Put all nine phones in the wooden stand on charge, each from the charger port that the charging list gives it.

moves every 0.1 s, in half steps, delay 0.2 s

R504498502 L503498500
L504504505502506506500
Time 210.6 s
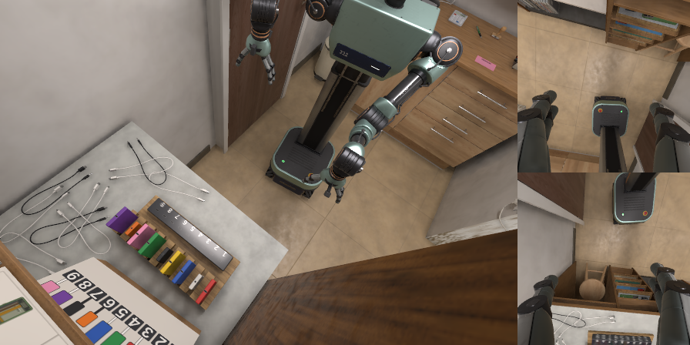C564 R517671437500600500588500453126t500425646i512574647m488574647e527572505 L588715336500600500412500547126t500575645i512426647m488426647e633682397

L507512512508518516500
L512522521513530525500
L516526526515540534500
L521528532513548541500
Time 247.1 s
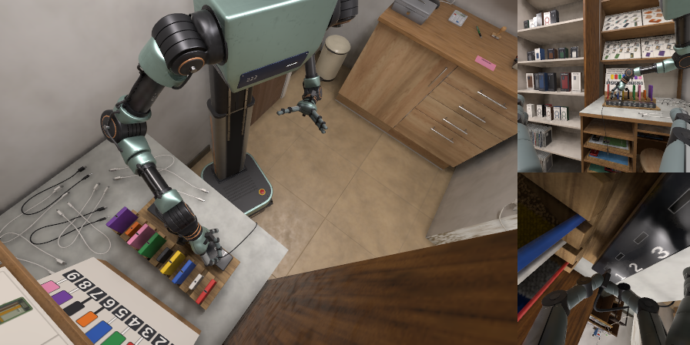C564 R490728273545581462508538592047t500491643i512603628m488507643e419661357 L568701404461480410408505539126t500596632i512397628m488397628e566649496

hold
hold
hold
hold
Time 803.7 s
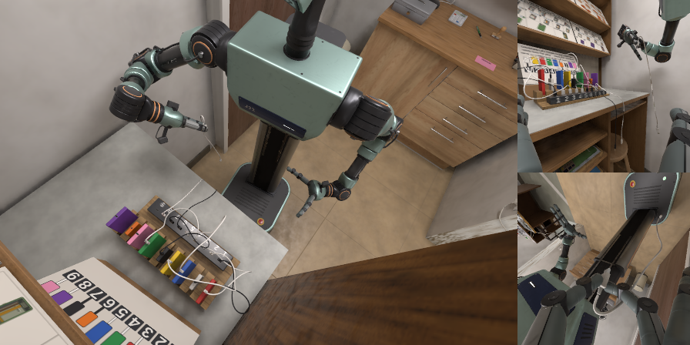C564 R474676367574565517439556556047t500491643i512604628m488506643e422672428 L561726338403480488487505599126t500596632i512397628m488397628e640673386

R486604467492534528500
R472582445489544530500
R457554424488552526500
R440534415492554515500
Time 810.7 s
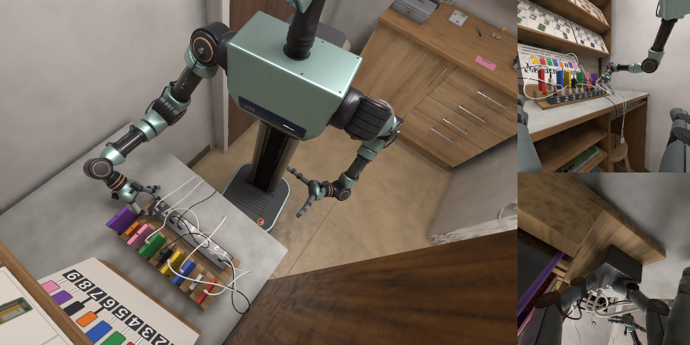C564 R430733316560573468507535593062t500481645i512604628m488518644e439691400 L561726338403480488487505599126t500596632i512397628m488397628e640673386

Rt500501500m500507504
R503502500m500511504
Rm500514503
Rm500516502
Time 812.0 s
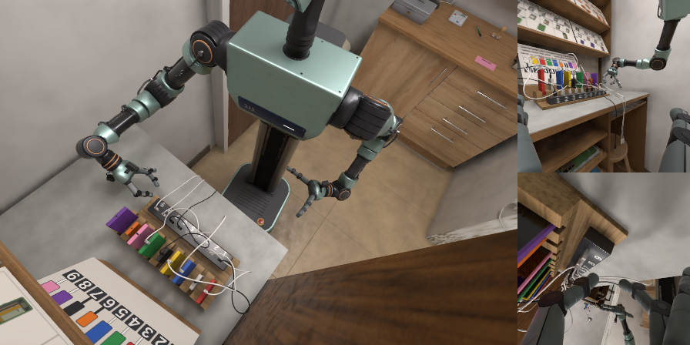C564 R429721332563572471501536593064t500485645i512604628m488527647e431685417 L561726338403480488487505599126t500596632i512397628m488397628e640673386

R582502570497458484500m500499500
R580506571494462484500
R581512573493466482500
R580516574493470480500
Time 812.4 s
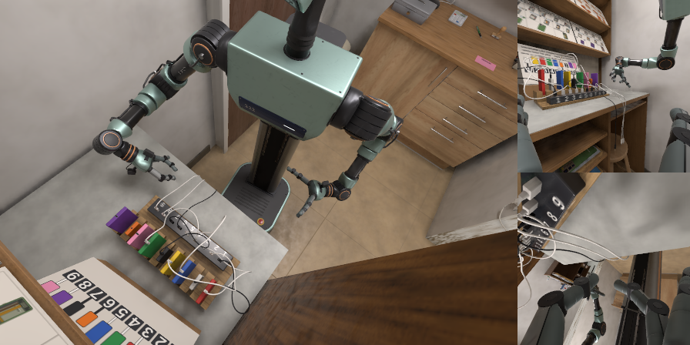C564 R446719348574566491477538590061t500484645i512604628m488522646e434686426 L561726338403480488487505599126t500596632i512397628m488397628e640673386

R581522573492478478500
R580528571492488478500
R578538568491498479500
R574546564492510481500
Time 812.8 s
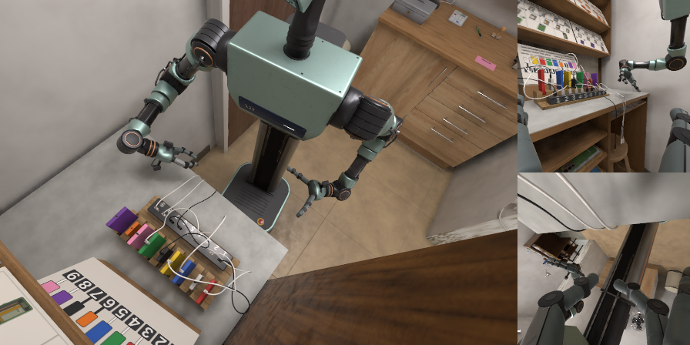C564 R464723364584555504465547581061t500484645i512604628m488522646e442687436 L561726338403480488487505599126t500596632i512397628m488397628e640673386

R565558560494524484500
R556574558495536488500
R534588547497548497500
R514600538500554503500
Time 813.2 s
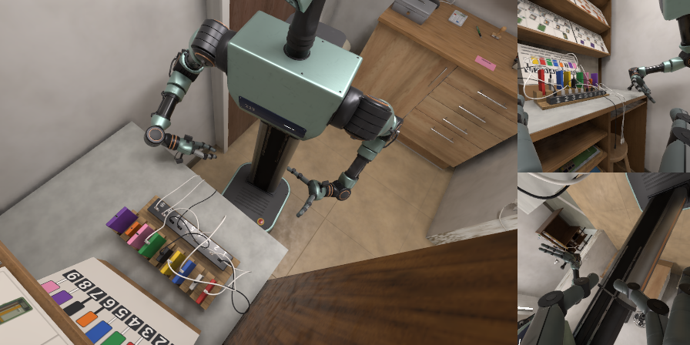C564 R480733378591542495479557580061t500484645i512604628m488522646e452683452 L561726338403480488487505599126t500596632i512397628m488397628e640673386

R489604530505554509500
R474600525506552513500
R465602524507550515500
R462598524510546515500
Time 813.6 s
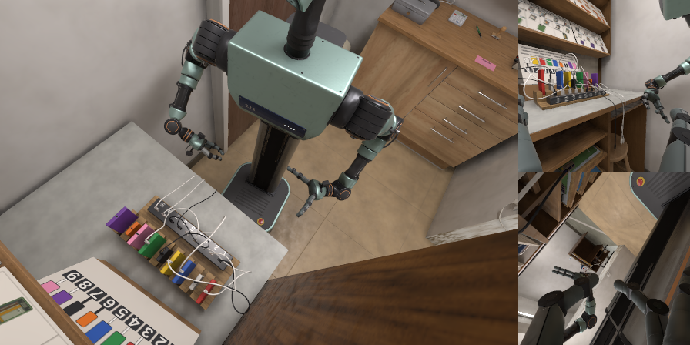C564 R484753386582542462509557582061t500484645i512604628m488522646e462678463 L561726338403480488487505599126t500596632i512397628m488397628e640673386

R460596523511544517500
R462598524513542515500
R467598522514542514500
R471598521516542513500
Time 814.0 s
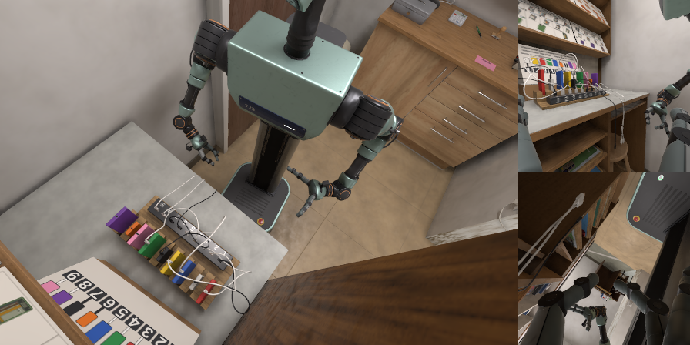C564 R476773390562552441529554579061t500484645i512604628m488522646e469680463 L561726338403480488487505599126t500596632i512397628m488397628e640673386

R483600520517540512500
R492594515518538509500
R502576509515532506500
R508554504513522503500
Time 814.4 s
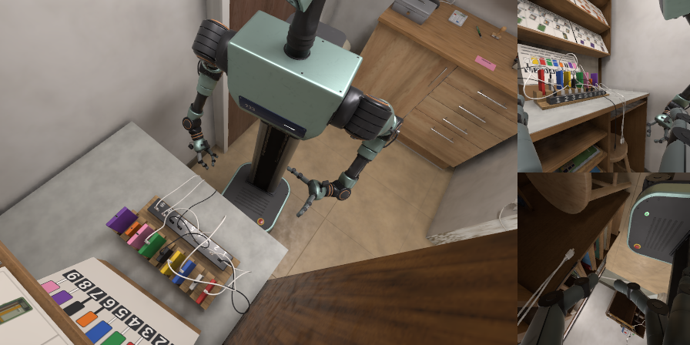C564 R469795395536563431548550572061t500484645i512604628m488522646e476688455 L561726338403480488487505599126t500596632i512397628m488397628e640673386

R506530501507512502500
R500510500504504502500
hold
R500498500
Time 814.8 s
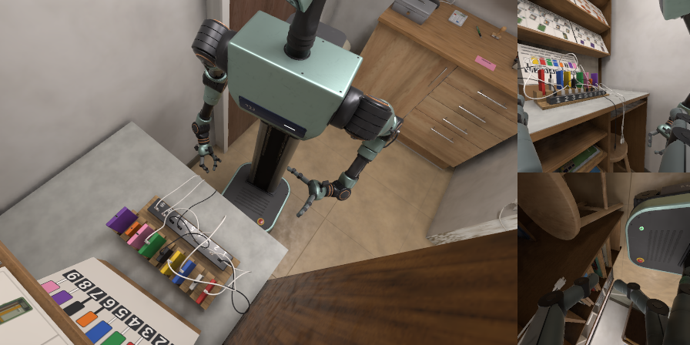C564 R469811397520570432561546565061t500484645i512604628m488522646e480694446 L561726338403480488487505599126t500596632i512397628m488397628e640673386

hold
B500501501
B501509507
B502524519
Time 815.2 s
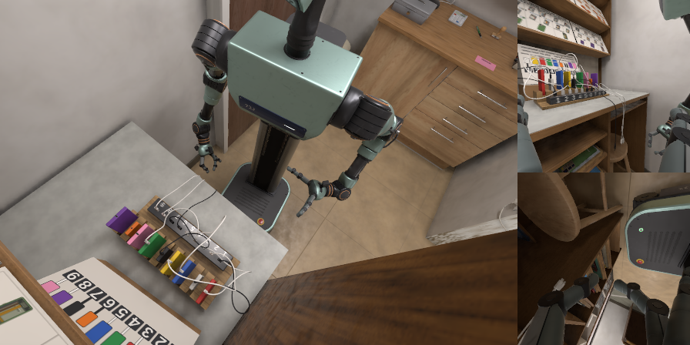C564 R469811397519571433561545565061t500484645i512604628m488522646e480694447 L561726338403480488487505599126t500596632i512397628m488397628e640673386

B503539531
B504550539
B505552541
B504548538
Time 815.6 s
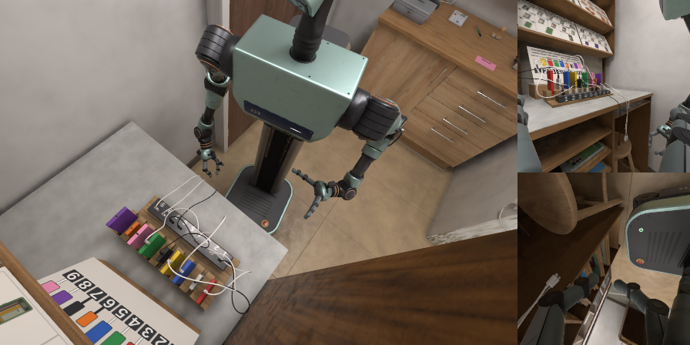C564 R474811391522571433559545567061t500484645i512604628m488522646e485693438 L567725336403480485483505598126t500596632i512397628m488397628e648673386

B503535529
B501519516
hold
hold
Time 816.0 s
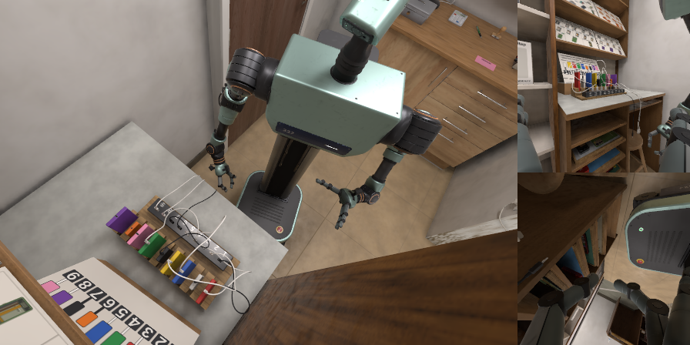C564 R496810369529572437549545574061t500484645i512604628m488522646e498694421 L597726326406479473471504596126t500596632i512397628m488397628e665673387

hold
hold
hold
hold
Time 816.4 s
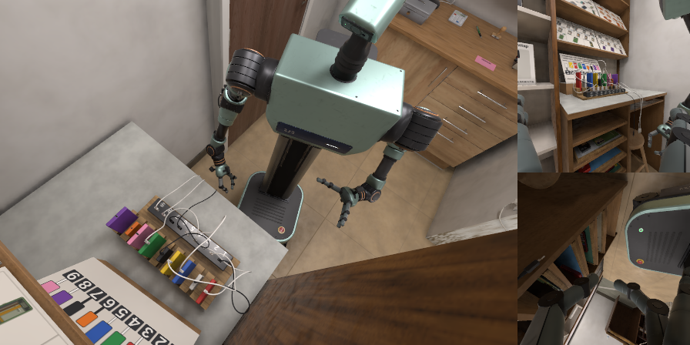C564 R496811369531571437549545574061t500484645i512604628m488522646e498694420 L596726328406480472470505595126t500596632i512397628m488397628e666673388

hold
hold
hold
hold
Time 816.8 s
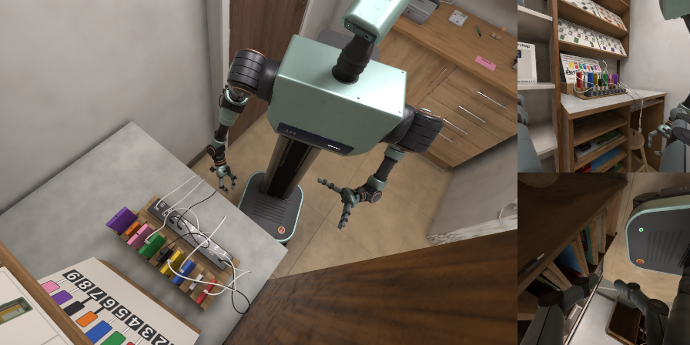C564 R497811369530571437549545575061t500484645i512604628m488522646e499694420 L597726327406480472470505595126t500596632i512397628m488397628e666673388

R477492506500504497500
R450484515501508494500
R427478532503510495500
R414472543503510495500
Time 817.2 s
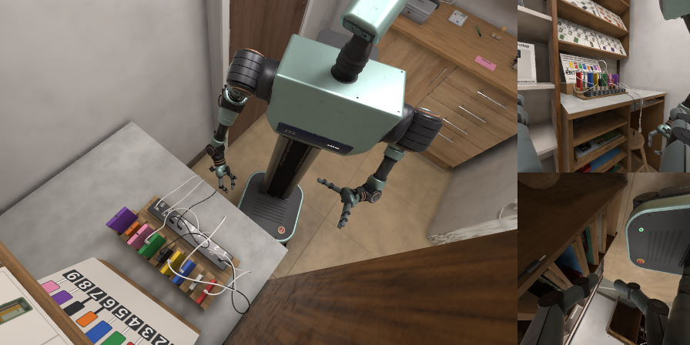C564 R495810369530571436551545574061t500484645i512604628m488522646e498693420 L597726327406480472470505595126t500596632i512397628m488397628e666673388

R404468538503508497500
R400468521503506497500
R416478474503504497500
R434492433
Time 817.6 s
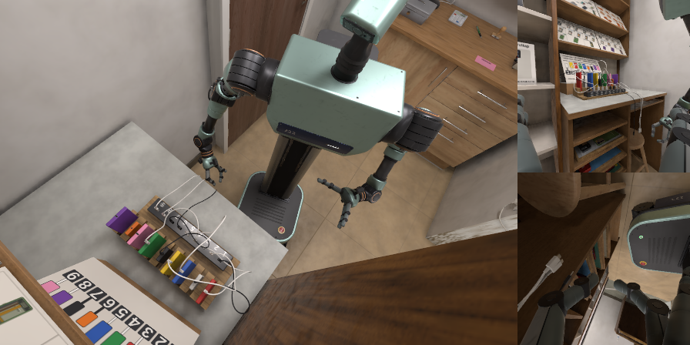C564 R479805377529571436557541571061t500484645i512604628m488522646e487689424 L597726327406480472471505595126t500596632i512397628m488397628e666673388

R456498425501502502500
R475500442
R491500471
hold
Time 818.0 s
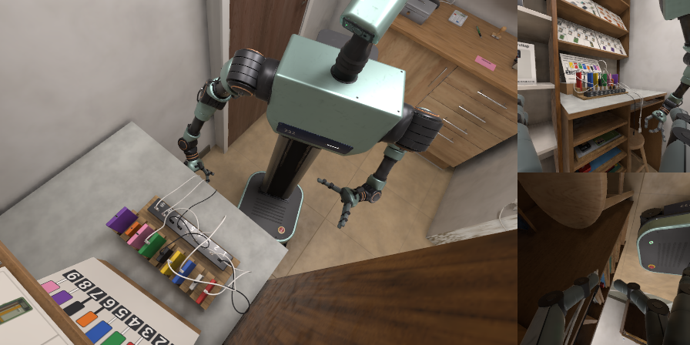C564 R461802367528572436559540571061t500484645i512604628m488522646e479689418 L597726327406480472470505595126t500596632i512397628m488397628e666673388

hold
hold
hold
hold
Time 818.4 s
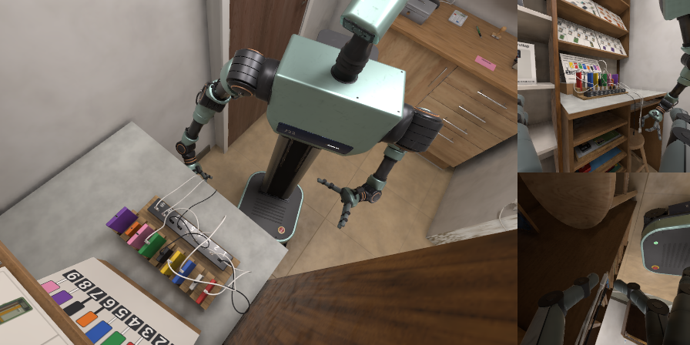C564 R460802364527572437559540570061t500484645i512604628m488522646e479690417 L597726327406480472470505595126t500596632i512397628m488397628e666673388

R500500497
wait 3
Rt500506500
hold
Rt500505500
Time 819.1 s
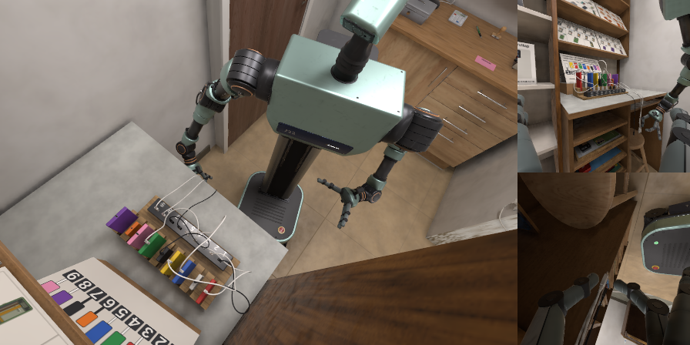C564 R460802364527572437559540570061t500485645i512604628m488522646e479690417 L597726327406480472470505595126t500596632i512397628m488397628e666673388

hold
hold
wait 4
R508508488500498500500
R513514479499498498500
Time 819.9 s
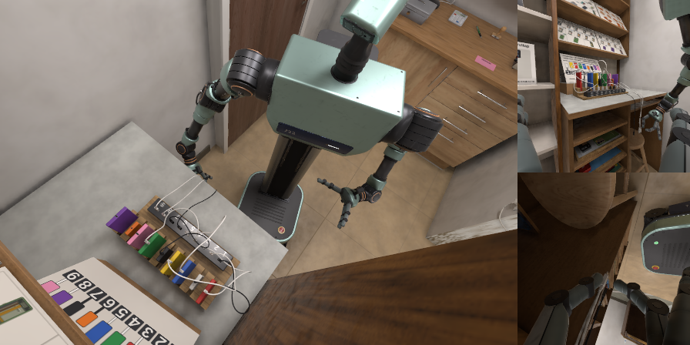C564 R460802364527572437559540570055t500491645i512604628m488522646e479690417 L597726327406480472470505595126t500596632i512397628m488397628e666673388

R514512476
R511508478
R509504480
R507502484
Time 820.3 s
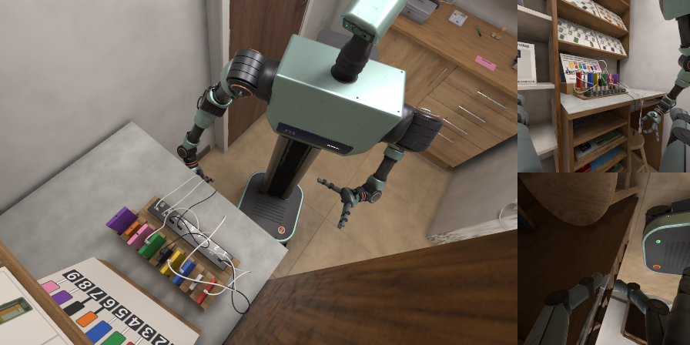C564 R463804360528572436559540571055t500491645i512604628m488522646e480692413 L597726327406480472470505595126t500596632i512397628m488397628e666673388

R504500489
hold
R502500499
hold
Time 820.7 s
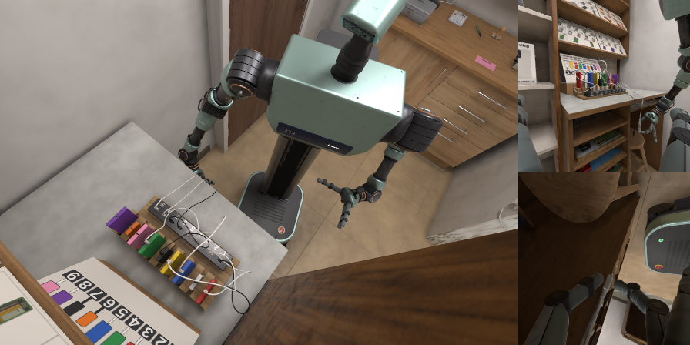C564 R464805357528572436559540571055t500491645i512604628m488522646e481693412 L597726327406480472470505595126t500596632i512397628m488397628e666673388

Rm500491500
Rm500488499
Rm500487499
Rm500489498
hold
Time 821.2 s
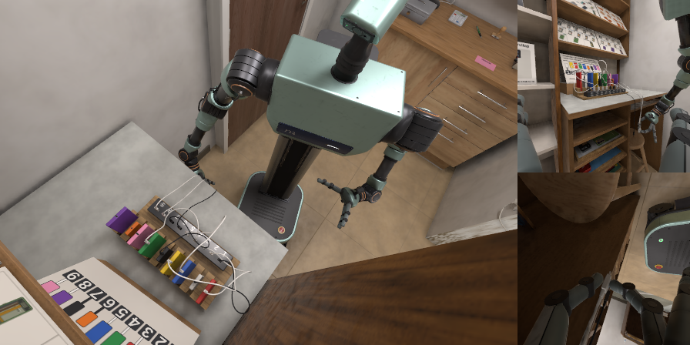C564 R464805357528572436559540571050t500491645i512604628m488513646e481693411 L597726327406480472470505595126t500596632i512397628m488397628e666673388

Rt500501500m500490497
Rt500503499m500487495
Rt500505498m500486493
Rt500509496m500486492
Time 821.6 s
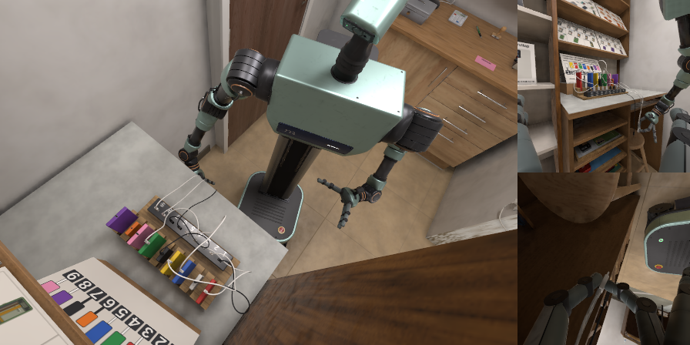C564 R464805357528572436559540571048t500489646i512604628m488506646e481693411 L597726327406480472470505595126t500596632i512397628m488397628e666673388

Rt500512493m500486492
Rt500514492
hold
hold
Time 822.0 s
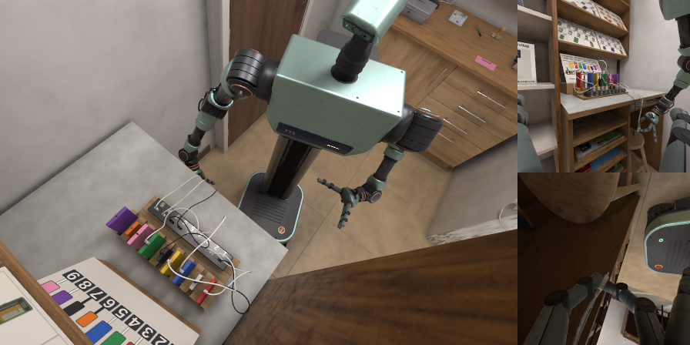C564 R464805357528572436559540571047t500490645i512604628m488505645e481693412 L597726327406480472470505595126t500596632i512397628m488397628e666673388

Rt500501501m500497499
Rt500502501m500491494
Rt500505500m500487493
Rt500509496
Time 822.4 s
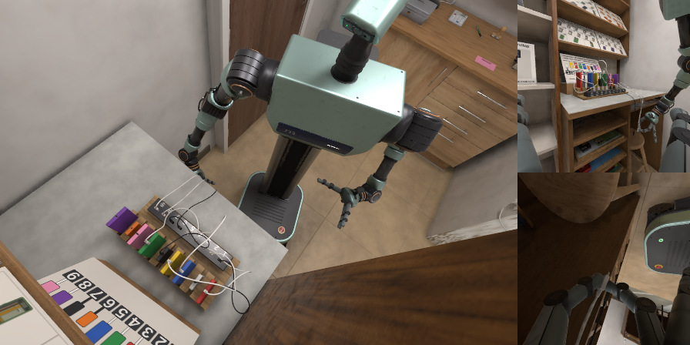C564 R464805357528572436559540571047t500490645i512604628m488506645e481693412 L597726327406480472470505595126t500596632i512397628m488397628e666673388

Rt500512494
Rm500488493
Rt500511494
Rt500510494
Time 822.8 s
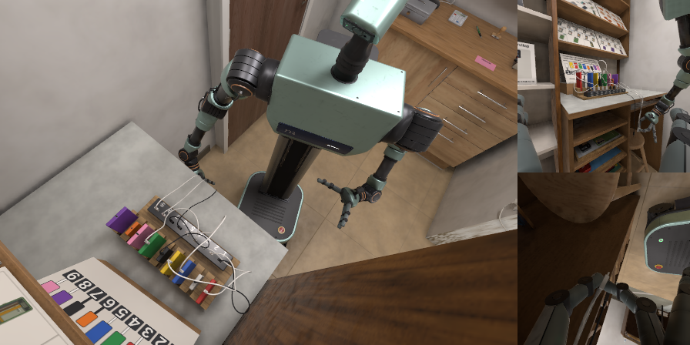C564 R464805357528572436559540571046t500491646i512604628m488506645e481693412 L597726327406480472470505595126t500596632i512397628m488397628e666673388

hold
hold
hold
hold
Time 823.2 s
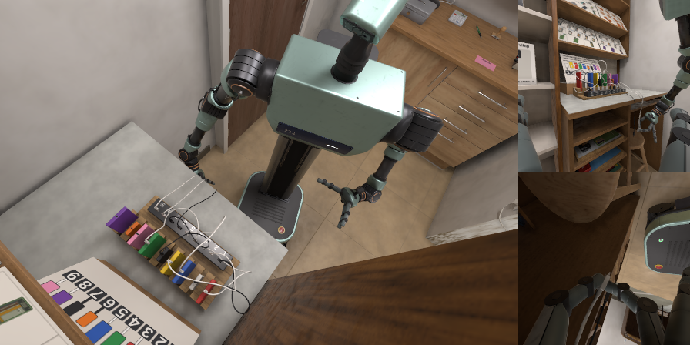C564 R464805357528572436559540571046t500492644i512604628m488507644e481693412 L597726327406480472470505595126t500596632i512397628m488397628e666673388

R507496515498504501500
R514494530500510500500
R524494535500516500500
R529494528500522500500
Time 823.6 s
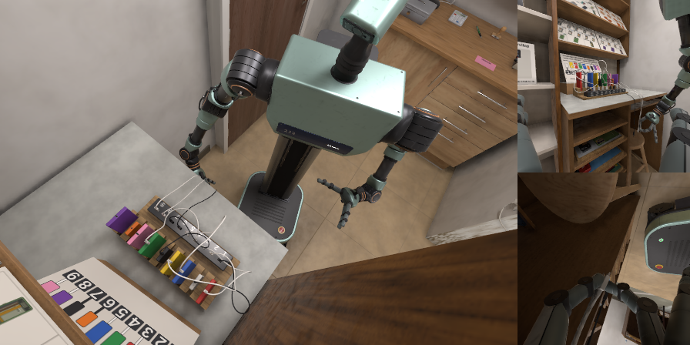C564 R465805359527572436560540569046t500492644i512604628m488507644e481693413 L597726327406480472470505595126t500596632i512397628m488397628e666673388

R534496522500528500500
R537496513500530500500
R535496502498532501500
R532498492498532501500
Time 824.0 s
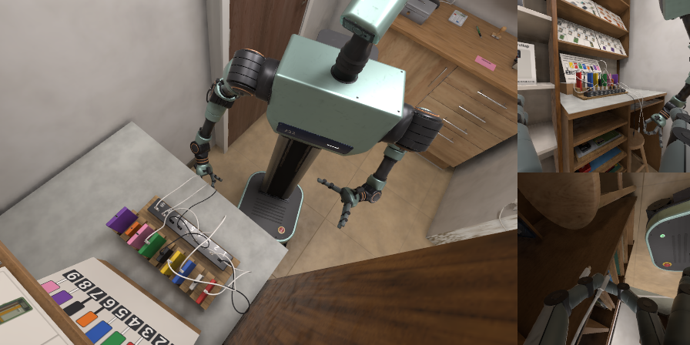C564 R470804364517572433570540560046t500492644i512604628m488507644e488690422 L597726327406480472470505595126t500596632i512397628m488397628e666673388

R527500485500530500500
R520500481500528500500
R516502479500524500500
R512502480500520500500
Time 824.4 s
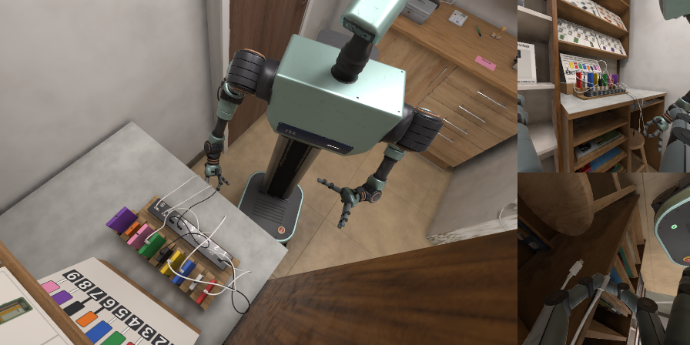C564 R477804363500572430581540542046t500492644i512604628m488507644e497689427 L597726327406480472470505595126t500596632i512397628m488397628e666673388

R506500485500512500500
hold
hold
hold
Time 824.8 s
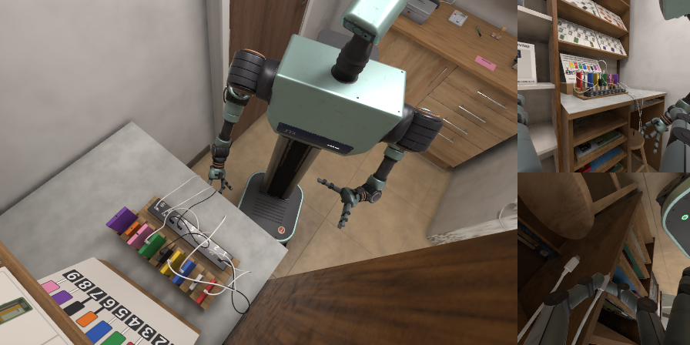C564 R479804359490572431587540529046t500492644i512604628m488507644e503690427 L597726327406480472470505595126t500596632i512397628m488397628e666673388

hold
hold
R499500498
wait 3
R499498498t500501500m500510500
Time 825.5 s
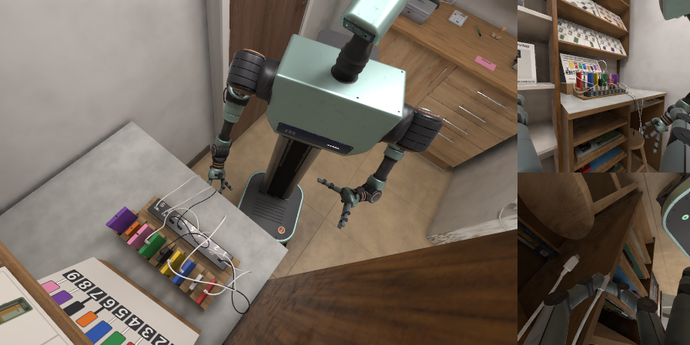C564 R479804359490572431587540529046t500492644i512604628m488507644e503690427 L597726327406480472470505595126t500596632i512397628m488397628e666673388

Rt500503499m500508499
Rt500505498m500508498
R500500500t500506496m500509498
Rt500506496m500511500
Rt500502498m500515502
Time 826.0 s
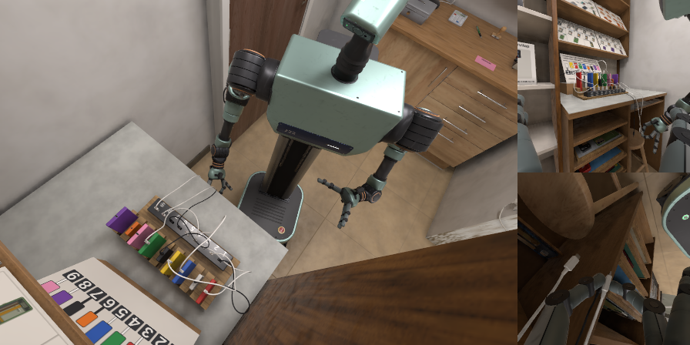C564 R479804359490572431587540529047t500494643i512604628m488514643e503690427 L597726327406480472470505595126t500596632i512397628m488397628e666673388

Rt500496503m500506503
Rt500493505m500500503
Rm500495502
Rt500496502
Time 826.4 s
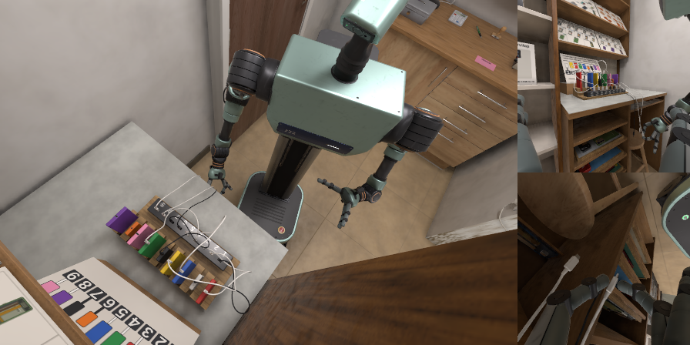C564 R479804359490572431587540529051t500498641i512604628m488528644e503690427 L597726327406480472470505595126t500596632i512397628m488397628e666673388

hold
hold
hold
hold
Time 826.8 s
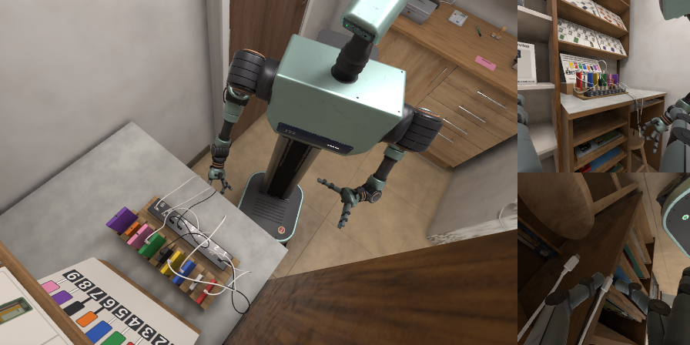C564 R479804359490572431587540529055t500492645i512604628m488523646e503690427 L597726327406480472470505595126t500596632i512397628m488397628e666673388

R496498514500496500500
R489496527502492499500
R477496535500480497500
R467494530500470497500
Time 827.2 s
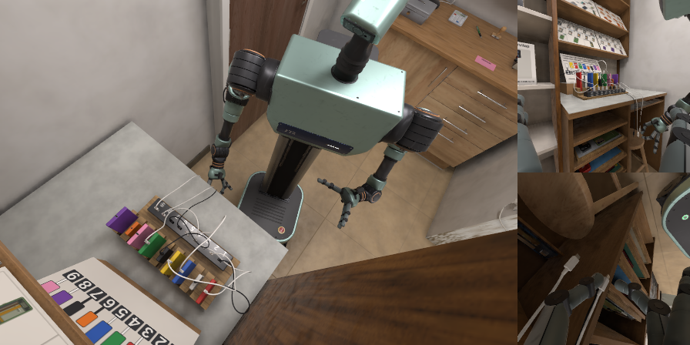C564 R479804360491572431586540530055t500491645i512604628m488523646e502690427 L597726327406480472470505595126t500596632i512397628m488397628e666673388

R456496519502464496500
R451498507501460494500
R448500497501460494500
R451502488502464496500
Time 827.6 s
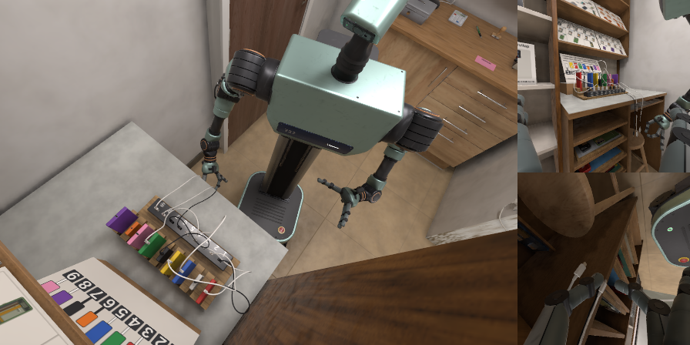C564 R474803366503572431581539544055t500491645i512604628m488523646e493688427 L597726327406480472470505595126t500596632i512397628m488397628e666673388

R456502479503468497500
R467502476502474499500
R482502484500486497500
hold
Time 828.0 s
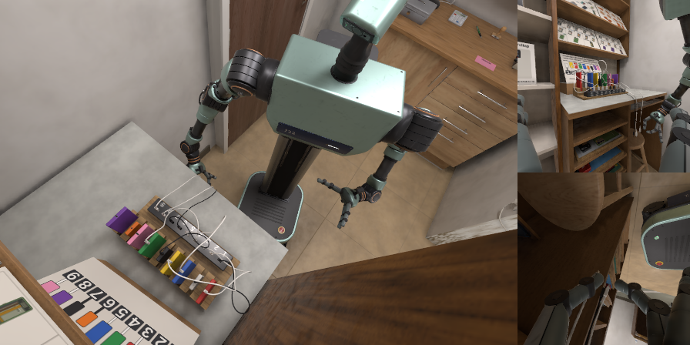C564 R463803365525572435566536566055t500491645i512604628m488523646e480691416 L597726327406480472470505595126t500596632i512397628m488397628e666673388

hold
hold
hold
hold
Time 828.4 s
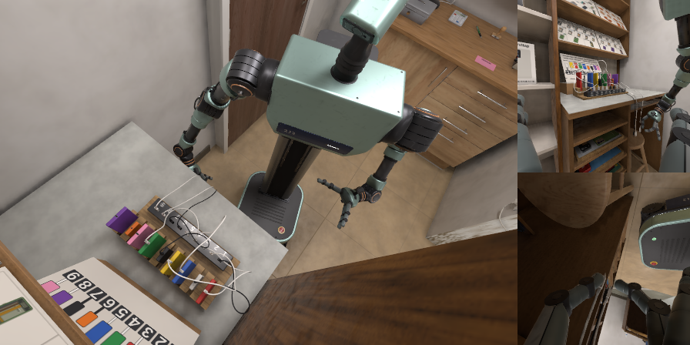C564 R460804362532572438561535571055t500491645i512604628m488523646e477692411 L597726327406480472470505595126t500596632i512397628m488397628e666673388

R502500499
hold
R502498499
hold
hold
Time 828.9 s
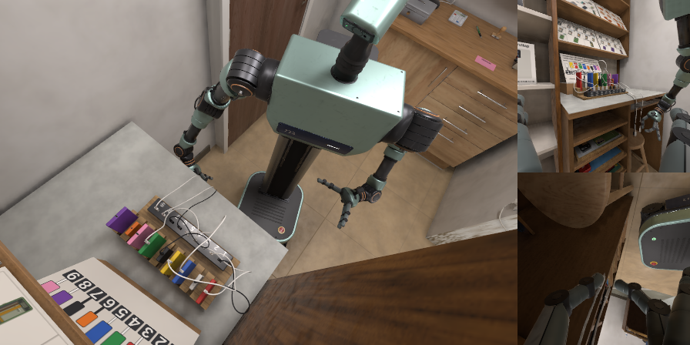C564 R460804363532572438561535571055t500491645i512604628m488523646e478692411 L597726327406480472470505595126t500596632i512397628m488397628e666673388

R504502489501498502500
R508506478501498504500
R508506475
R507502481
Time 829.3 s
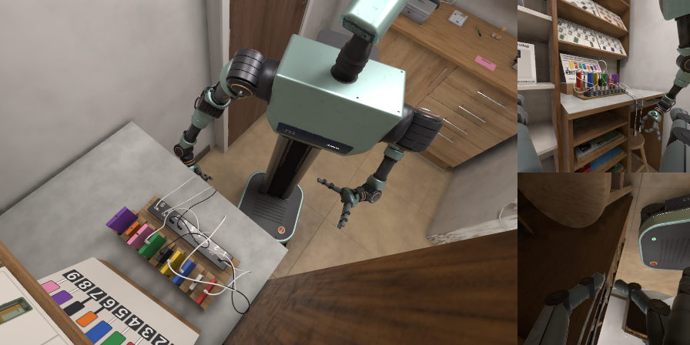C564 R461804362532572438560535572055t500491645i512604628m488523646e478692411 L597726327406480472470505595126t500596632i512397628m488397628e666673388

R509500482
R507500484
R505500491
R502500496
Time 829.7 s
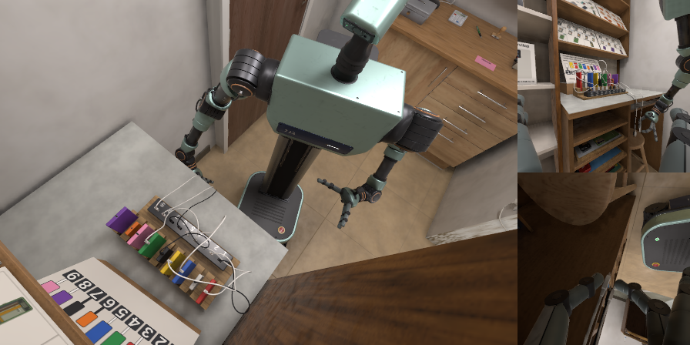C564 R462805357531573439559536572055t500491645i512604628m488523646e479693410 L597726327406480472470505595126t500596632i512397628m488397628e666673388

hold
hold
R502496499
hold
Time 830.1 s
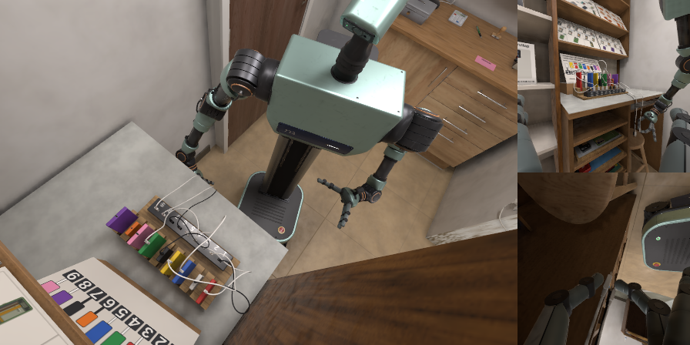C564 R463805356531573439560536572055t500491645i512604628m488523646e479693410 L597726327406480472470505595126t500596632i512397628m488397628e666673388

hold
R500498500
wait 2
Rm500490501
Rm500488500
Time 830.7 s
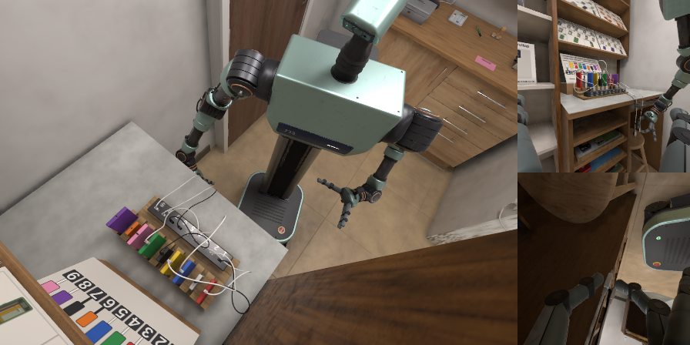C564 R463804356531573439559536572055t500491645i512604628m488523646e479693411 L597726327406480472470505595126t500596632i512397628m488397628e666673388

Rm500487499
Rm500488497
hold
Rm500490497
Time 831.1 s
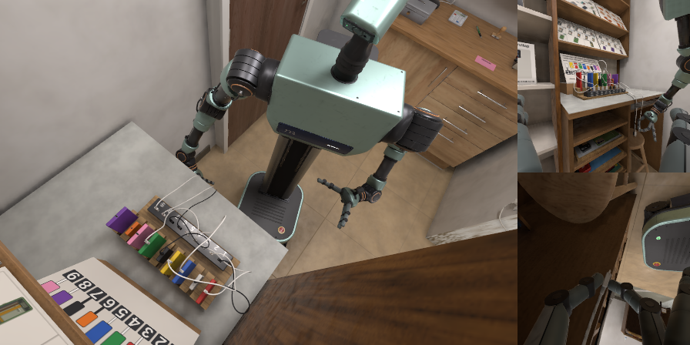C564 R463804356531573439560536572050t500491645i512604628m488512646e479693411 L597726327406480472470505595126t500596632i512397628m488397628e666673388

Rt500501500m500487495
Rt500503499m500485494
Rt500507498m500485493
Rt500512495m500485492
